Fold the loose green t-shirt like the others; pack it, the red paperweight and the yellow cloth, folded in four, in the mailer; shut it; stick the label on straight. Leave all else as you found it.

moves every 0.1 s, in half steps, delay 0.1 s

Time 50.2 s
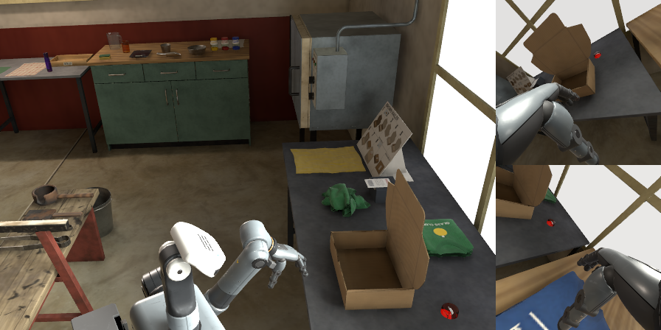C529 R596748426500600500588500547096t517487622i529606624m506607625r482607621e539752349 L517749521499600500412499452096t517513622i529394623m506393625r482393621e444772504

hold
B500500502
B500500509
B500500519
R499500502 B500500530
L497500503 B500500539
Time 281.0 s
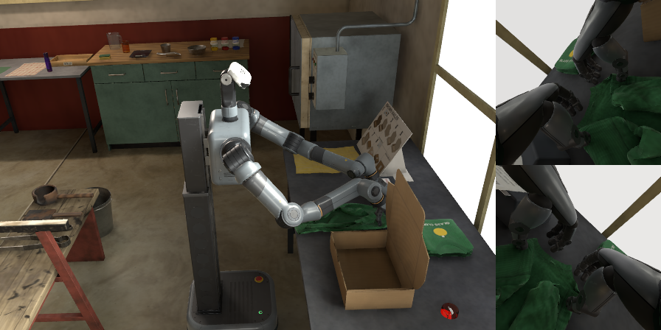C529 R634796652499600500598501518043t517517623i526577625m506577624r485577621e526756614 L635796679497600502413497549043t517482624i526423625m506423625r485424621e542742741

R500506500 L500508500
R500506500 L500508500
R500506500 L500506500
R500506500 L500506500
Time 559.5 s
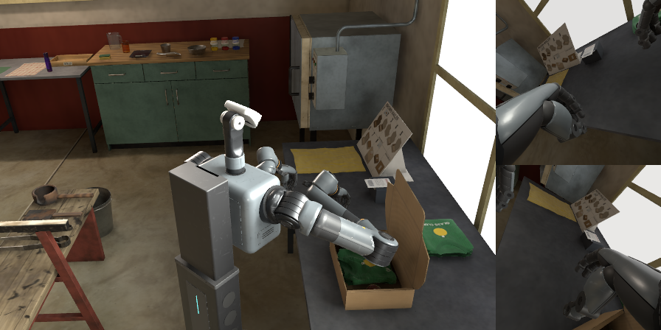C529 R571766640503600503560496580064t517506624i527587625m506587625r484587621e590731534 L527766680503600502424504435008t517466624i525441625m506441625r486441621e434770660

B491499585
B491499584
B491499582
B492499579
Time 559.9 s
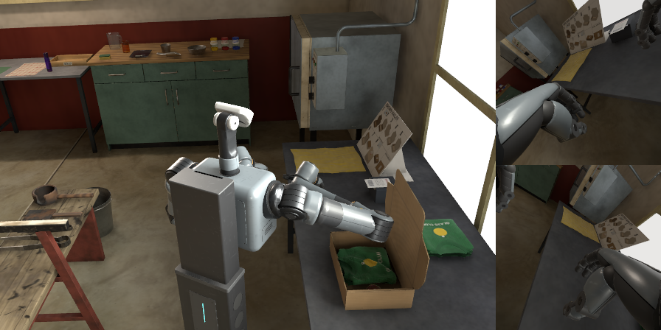C529 R549766660502600503538497593064t517506624i527587625m506587625r484587621e594731563 L496766688502600503443504418008t517466624i525441625m506441625r486441621e411770645

B492499576
B493499573
R503500499 B493499570
B493499566
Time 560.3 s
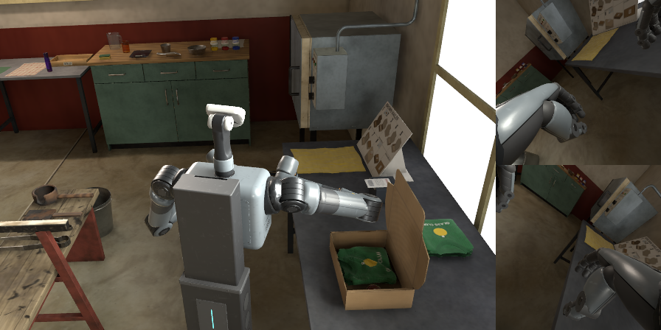C529 R525766673501600503515496599064t517506624i527587625m506587625r484587621e592731589 L467766688501600503464504407008t517466624i525441625m506441625r486441621e394770627

B494499561
B495499555
L502500501 B495499550
B495499545
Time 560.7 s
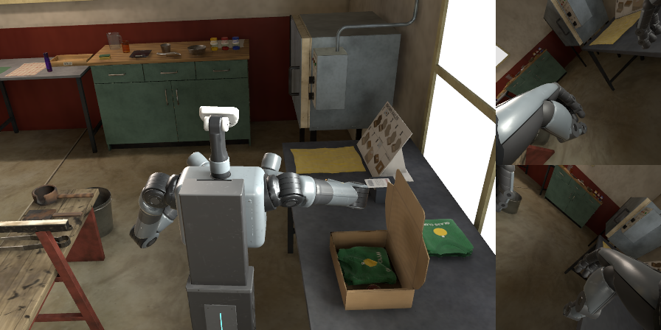C529 R504766679501600504497496600064t517506624i527587625m506587625r484587621e585731609 L444766684501600504482504402008t517466624i525441625m506441625r486441621e384770610

B496499539
B497499533
B497499527
R502500501 L502500501 B498499521
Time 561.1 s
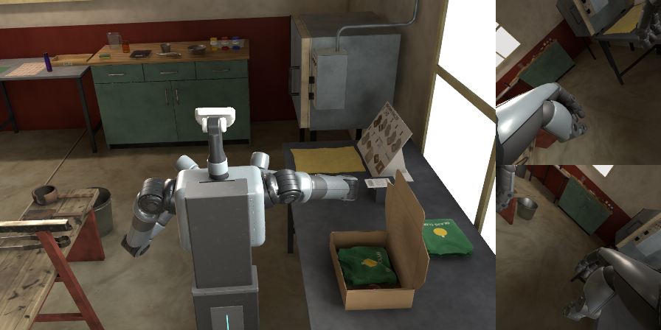C529 R489766681500600504484496599064t517506624i527587625m506587625r484587621e578731623 L429766678500600504495504400008t517466624i525441625m506441625r486441621e379770596

R503500499e500506496 B499500514
Re503494499 L502498501 B500500507
L502500501
L502500501
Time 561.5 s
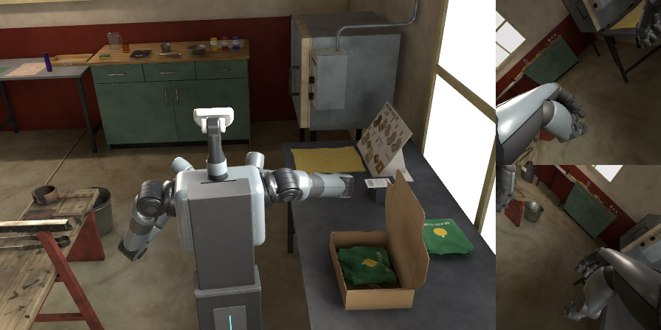C529 R485766682500600504480496598064t517506624i527587625m506587625r484587621e577731625 L425766676500600504498504400008t517466624i525441625m506441625r486441621e378770593

hold
hold
hold
B501500500
B505500500
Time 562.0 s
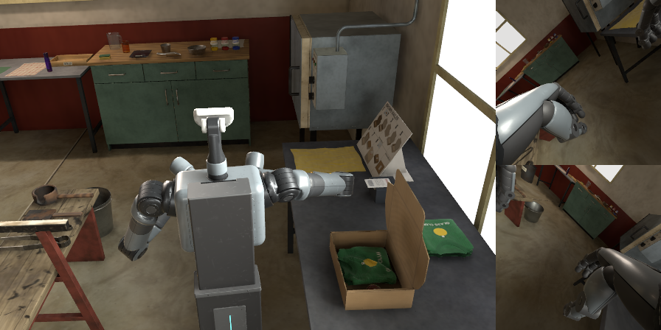C529 R485766682500600504480496598064t517506624i527587625m506587625r484587621e577730625 L426766676500600504498504400008t517466624i525441625m506441625r486441621e378770593

B510500500
B515500501
B520500502
B525500502
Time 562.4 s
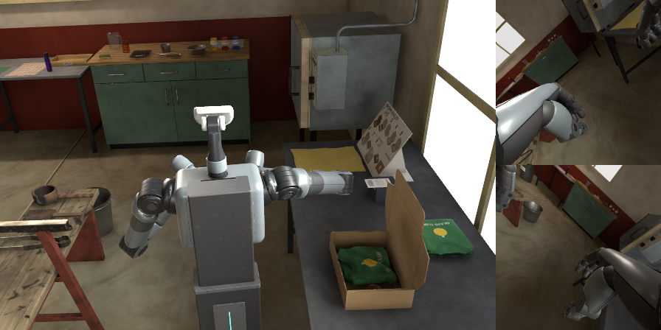C529 R485766686500600504481496598064t517506624i527587625m506587625r484587621e577730629 L426766681500600504498504400008t517466624i525441625m506441625r486441621e378770598

B530500503
B535500503
B540500503
B544501503
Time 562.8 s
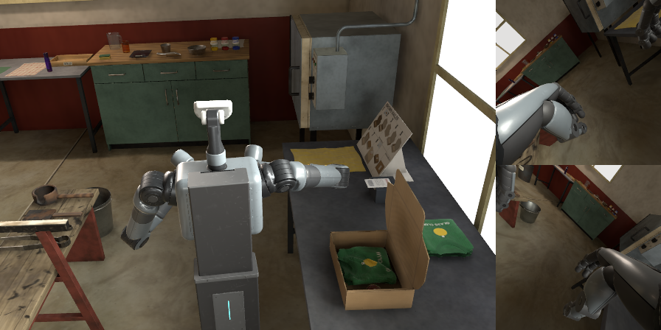C529 R484766700500600504481496598064t517506624i527587625m506587625r484587621e575730641 L424766695500600504498504400008t517466624i525441625m506441625r486441621e376770610

B548501503
B552501501
B556500499
B559500499
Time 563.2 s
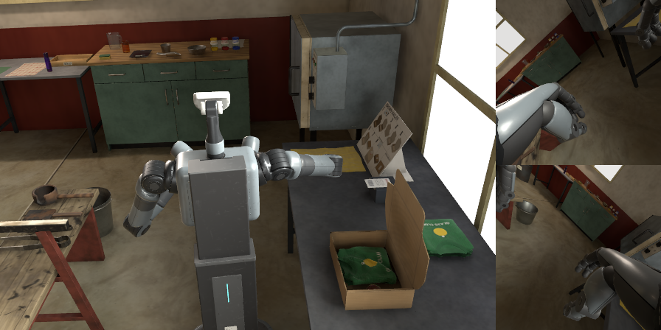C529 R481766724500600504480496598064t517506624i527587625m506587625r484587621e572730668 L421766719500600504499504400008t517466624i525441625m506441625r486441621e374770636

B562500500
B565500501
B568500501
B570500500
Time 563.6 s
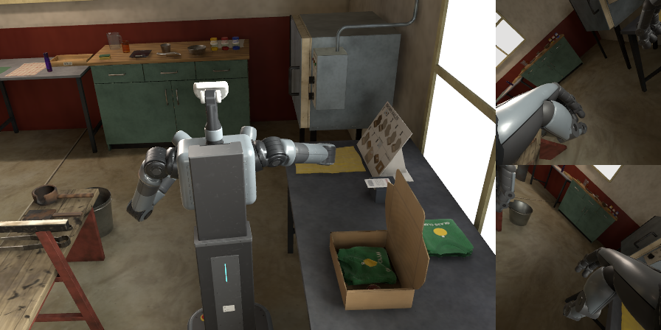C529 R478766748500600504480496598064t517506624i527587625m506587625r484587621e570730688 L419766743500600504498504400008t517466624i525441625m506441625r486441621e371770656

B572500500
B573500500
B574501500
B575501500
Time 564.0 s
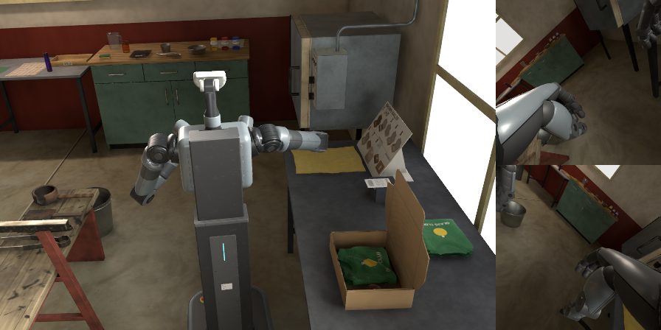C529 R475766779500600504480496598064t517506624i527587625m506587625r484587621e567730719 L416766774500600504499504400008t517466624i525441625m506441625r486441621e368770687

B576500499
B576500498
B575500499
B575500501
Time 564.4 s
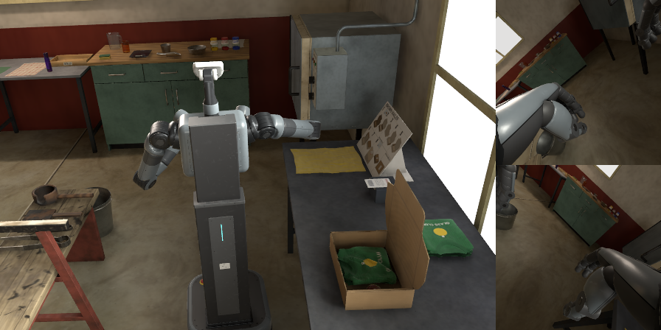C529 R471766816500600504480496598064t517506624i527587625m506587625r484587621e563730760 L412766811500600504499504400008t517466624i525441625m506441625r486441621e364770728

B573500500
B572500500
B571500500
B569500500
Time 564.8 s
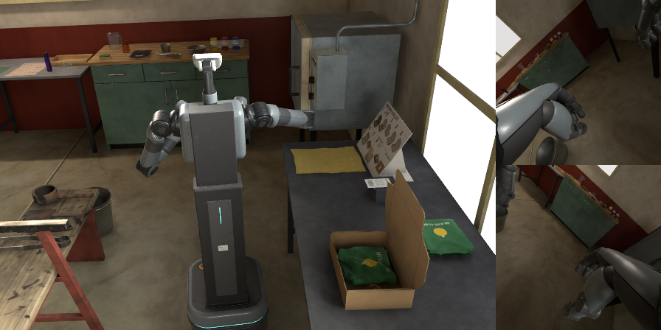C529 R468766843500600504480496598064t517506624i527587625m506587625r484587621e560730783 L409766838500600504499504400008t517466624i525441625m506441625r486441621e362770751

B566500500
B563500500
B561500500
B557500501
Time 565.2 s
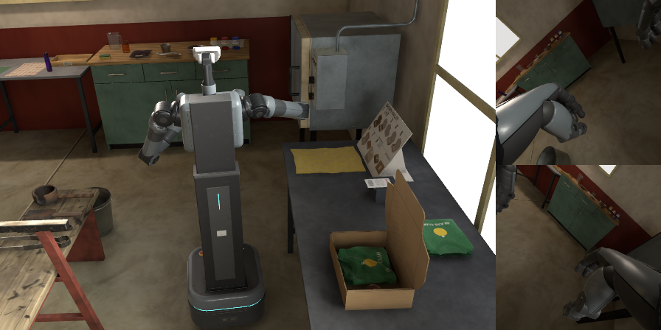C529 R465766871500600504480497598064t517506624i527587625m506587625r484587621e557730812 L406766866500600504499504400008t517466624i525441625m506441625r486441621e359770780

B553500501
B549500500
B546500500
B541500500
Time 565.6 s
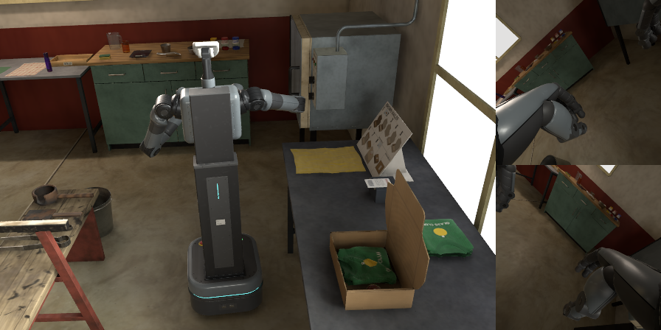C529 R463766894500600504480497598064t517506624i527587625m506587625r484587621e555730835 L403766888500600504499504400008t517466624i525441625m506441625r486441621e356770803

B536500500
B532500500
B527500500
B522500500
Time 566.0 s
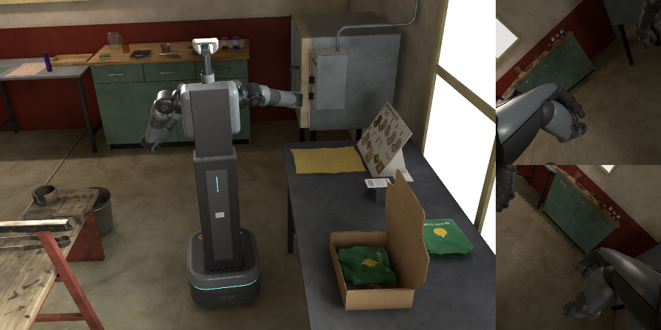C529 R461766909500600503480497598064t517506624i527587625m506587625r484587621e553730851 L402766903500600504499504400008t517466624i525441625m506441625r486441621e354770819

B516500500
B511500500
B506500500
B502500498
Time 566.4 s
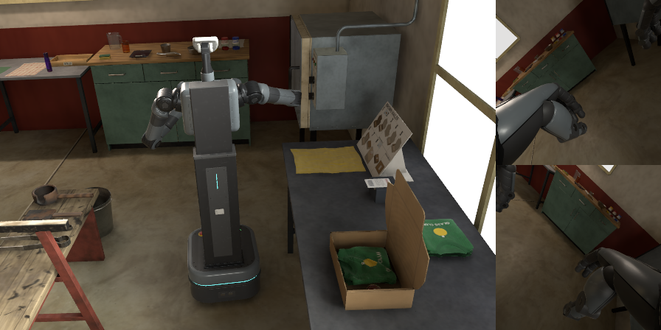C529 R460766916500600503480497598064t517506624i527587625m506587625r484587621e552730859 L401766910500600504499504400008t517466624i525441625m506441625r486441621e353770827

B500500494
B501500488
B501500480
B501500474
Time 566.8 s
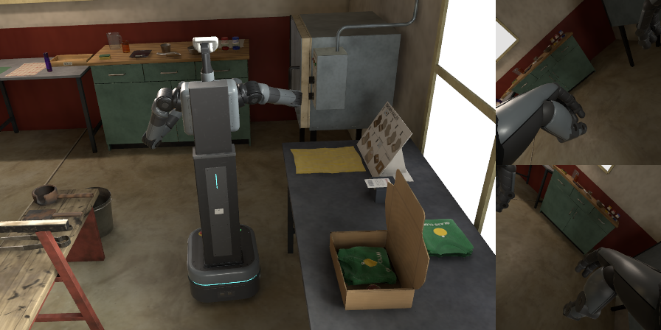C529 R464766915500600504483496598064t517506624i527587625m506587625r484587621e554730856 L404766911500600504496504400008t517466624i525441625m506441625r486441621e354770830

R502500501e494522493 L502500501 B501500468
B502500462
B502500456
R503500499 L502500501 B503500451
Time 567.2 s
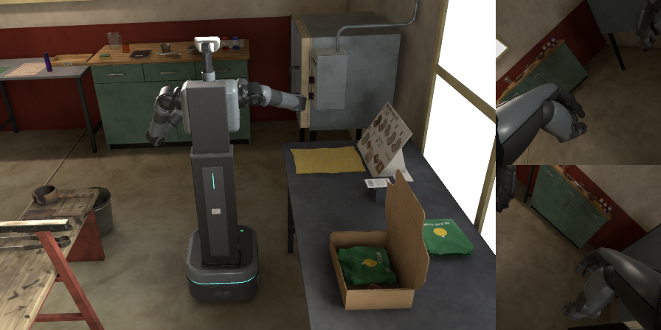C529 R475766913500600504492496600064t517506624i527587625m506587625r484587621e557733847 L415766915500600504487504401008t517466624i525441625m506441625r486441621e357770837

B503500446
B503500441
B503500437
Re496508498 B503500432
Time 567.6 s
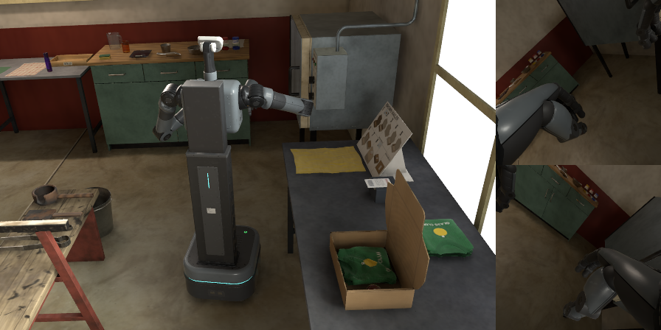C529 R494766907501600503508496600064t517506624i527587625m506587625r484587621e564733829 L435766919501600504471504405008t517466624i525441625m506441625r486441621e365770851

B504500428
B504500424
B504500421
L503500499 B504500418
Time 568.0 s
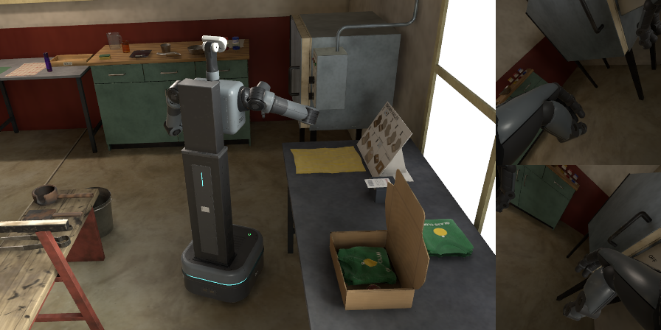C529 R519766893502600503533497595064t517506624i527587625m506587625r484587621e568734797 L465766919502600503448504415008t517466624i525441625m506441625r486441621e382770871

R501500498 B504500416
B504500414
B504500414
B505500413
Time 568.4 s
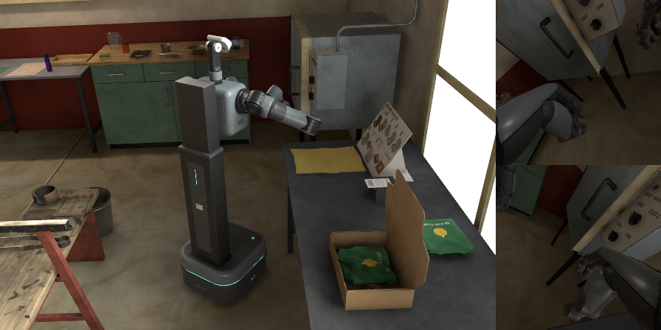C529 R541766872502600503555496583064t517506624i527587625m506587625r484587621e564734767 L495766910503600503429504430008t517466624i525441625m506441625r486441621e403770885

B505500412
B504500413
B504500413
B504500415
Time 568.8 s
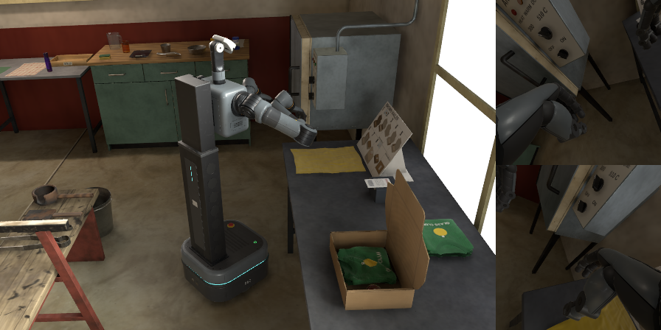C529 R555766850503600502572497569064t517506624i527587625m506587625r484587621e556734745 L519766897503600502415504448008t517466624i525441625m506441625r486441621e421770893

B504500417
B504500419
B504500423
B504500426
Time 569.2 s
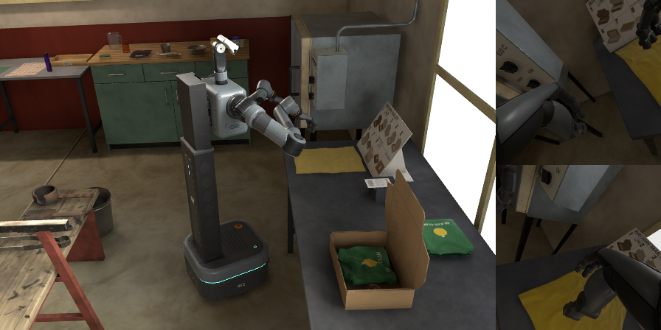C529 R565766819503600501588496547064t517506624i527587625m506587625r484587621e536734715 L544766874503600501404504473008t517466624i525441625m506441625r486441621e451770897

B504500430
B504500434
L499500502 B503500439
B503500444
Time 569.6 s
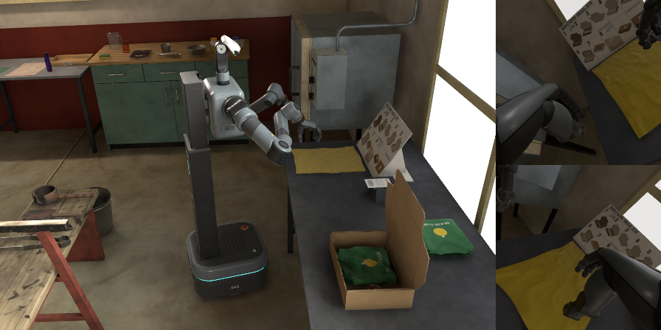C529 R568766795503600501596496529064t517506624i527587625m506587625r484587621e518734700 L557766854504600500400504492008t517466624i525441625m506441625r486441621e470770894

R499498502 B503500448
B503500454
L499500502 B502500460
B502500467
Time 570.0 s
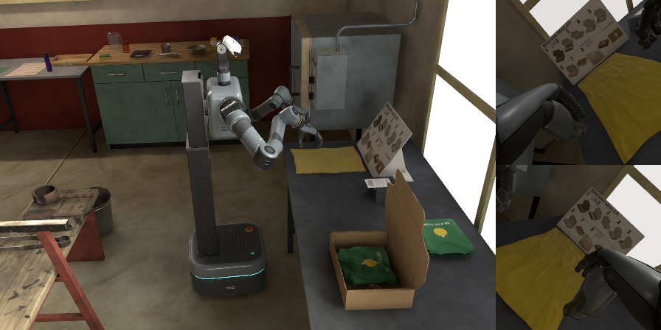C529 R566766779504600500599496515064t517506624i527587625m506587625r484587621e504734691 L564766838504600500400504507008t517466624i525441625m506441625r486441621e484770890

R499500502 B501500473
Re504494500 B501500480
B501500486
Re508474492 L499500502 B501500492
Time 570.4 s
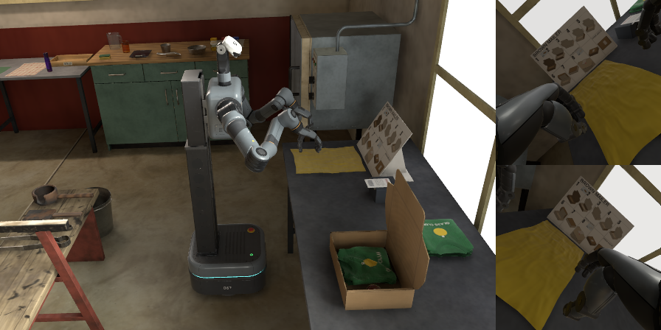C529 R565766771504600500600496509064t517506624i527587625m506587625r484587621e498733688 L566766831504600500401504513008t517466624i525441625m506441625r486441621e489770888

R501500503
hold
hold
hold
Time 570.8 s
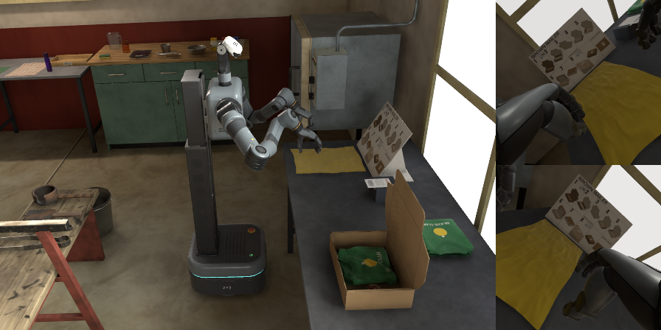C529 R565766771504600500600496508064t517506624i527587625m506587625r484587621e498730687 L566766830504600500401504514008t517466624i525441625m506441625r486441621e490770888

R513506501t500502500i500499500m500498500r500498500 L511506500500498500500t500502500i500498500m500498500r500498500
R526512501500502500500t500504500i500496500m500495500r500495500 L523512502500496500500t500508500i501493500m500493500r499492500
R541518501501504503500t500504500m500495500 L538518504499492502500t500513500i501488500m500487500r499487500
R553524504t500504500i500496500m500495500r500495500 L548524506501490503500t500516500i502484500m500484500r499484500
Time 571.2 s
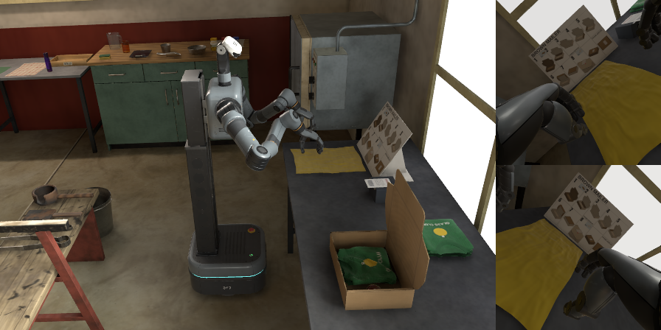C529 R568768771503600500600497507059t517509624i527584625m506584625r484584621e499731688 L570768831503600500401504512017t517470624i525436625m506436625r486436621e491770887

R557526504501502503500t500504500i500495500m500495500r500495500 L552526506501488503500t500512500
R557526504501504503500t500504500 L552526506499488502500
R556526503t500504500i500496500 L550528505499490502500
R556528503500504500500m500498500 L549528504499490502500
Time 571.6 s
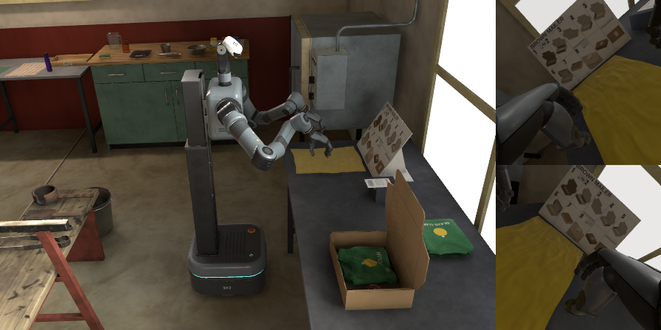C529 R582774772501600500600499504049t517514624i526579625m506579625r485579621e506736694 L582774832501600500400501502045t517484624i526422625m506422625r485422621e497769884

R552534501500504500500t501511499i499493499m500496499 L547532503500492500500
R548538501t500502500i500498500m500499500 L542538503500494500500
R540546503500502500500t500499500i500501500m500501500e515512520 L536546503
R534550502e512512518 L530550502
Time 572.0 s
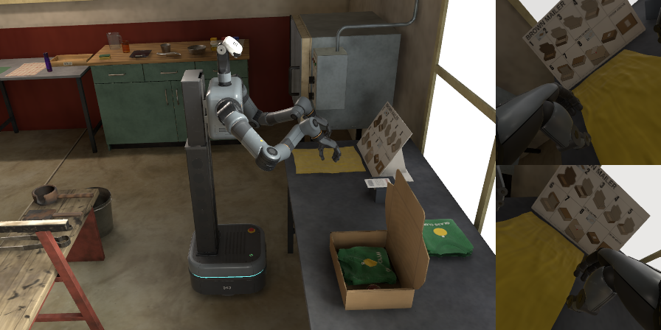C529 R592783773500600500600500502042t517518624i526576625m506577625r485579621e511739699 L591783833500600500400500498046t517484624i526422625m506422625r485422621e500769882

R524556500t500497500i500502500 L521554503
R515558500 L512554503
R506548501t500499500 L504546500
R502534501 L500532500
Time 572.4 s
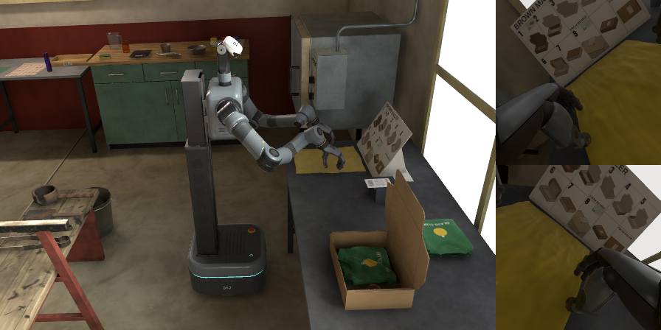C529 R596793773500600500600500502046t517516624i526577625m506578625r485579621e511742702 L594793833500600500400500498046t517484624i526422625m506422625r485422621e499769882

R498518499 L498516499
hold
L500500500
hold
R500500500
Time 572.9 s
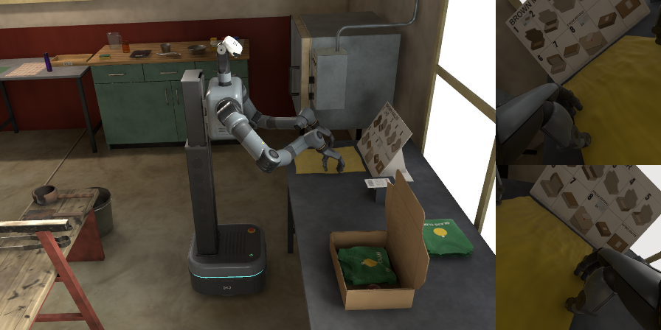C529 R596797773500600500600500502046t517516624i526577625m506578625r485579621e510744703 L594796833500600500400500498046t517484624i526422625m506422625r485422621e497770881

R500502500 L499502502
R500506500 L499506502
R500508500 L500508500
R500508500 L500506500
L500506500
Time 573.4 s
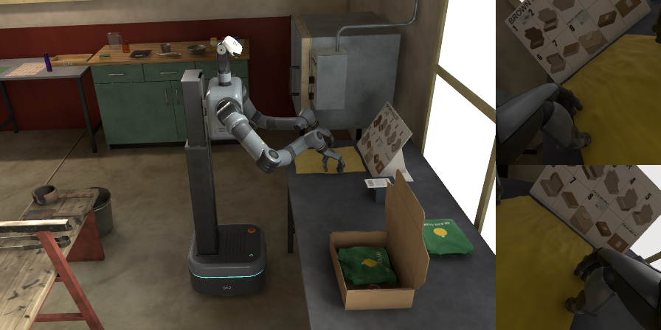C529 R596797773501600500600499502046t517515624i526577625m506577624r485579621e510744703 L594797833500600500400500498046t517484624i526422625m506422625r485422621e497770881

L502508501
L503508499
Rt500501500 L500510500
R500510500i500501500 L500510500m500499500
Rm500501501
